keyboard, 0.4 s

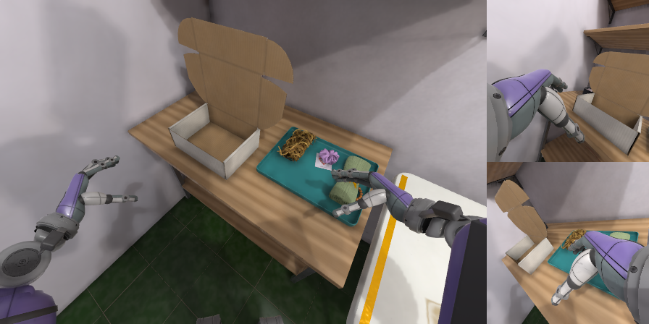R 229 404 228, -80 57 20, 28 6 96, 96, tips 15 -12 123, 21 106 124, 4 106 125, -13 107 122. L -310 408 266, 58 50 64, 52 38 -77, 96, tips 15 12 123, 21 -106 124, 4 -106 125, -13 -107 122. Base. Head -9 52. Camera 1333, 0 78 62, 100 0 0

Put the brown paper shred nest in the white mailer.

B 21 28 -3.0
